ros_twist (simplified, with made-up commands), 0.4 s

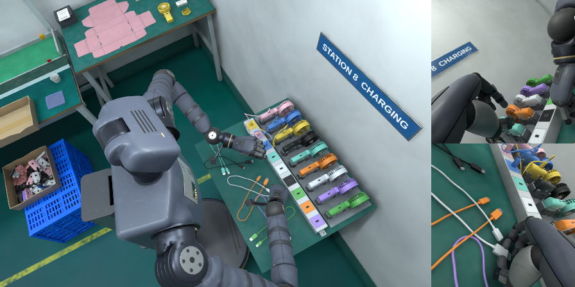R 408 -1 -4, 1 -1 -100, 48 88 0, 4, tips 18 33 106, 19 60 107, 6 43 65, -10 40 58, -21 40 53. L 398 131 161, 63 -32 -71, -54 48 -69, 8, tips 15 -30 125, 16 -62 126, 6 -44 75, -10 -40 66, -22 -39 59. Base. Camera 234 -307 1224, -1 47 -88, 96 -25 -14

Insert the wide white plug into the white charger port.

right_twist: {linear: {x: 0.000, y: -0.001, z: 0.121}, angular: {x: 0.00, y: 0.00, z: 0.00}}
right_gripper: {position: 0.000}
right_thumb: {thumb_x: 0.001, thumb_y: 0.020, thumb_z: -0.011}
right_index: {index_x: 0.003, index_y: -0.019, index_z: -0.013}
right_middle: {middle_x: 0.000, middle_y: 0.003, middle_z: -0.005}
right_ring: {ring_x: -0.002, ring_y: 0.002, ring_z: -0.001}
right_little: {little_x: -0.001, little_y: 0.003, little_z: -0.003}
left_twist: {linear: {x: 0.000, y: 0.000, z: 0.000}, angular: {x: 0.00, y: 0.00, z: 0.00}}
left_gripper: {position: 0.008}
left_thumb: {thumb_x: 0.000, thumb_y: 0.000, thumb_z: 0.000}
left_index: {index_x: 0.000, index_y: 0.000, index_z: 0.000}
left_middle: {middle_x: 0.000, middle_y: 0.000, middle_z: 0.000}
left_ring: {ring_x: 0.000, ring_y: 0.000, ring_z: 0.000}
left_little: {little_x: 0.000, little_y: 0.000, little_z: 0.000}
cmd_vel: {linear: {x: 0.000, y: 0.000}, angular: {z: 0.000}}
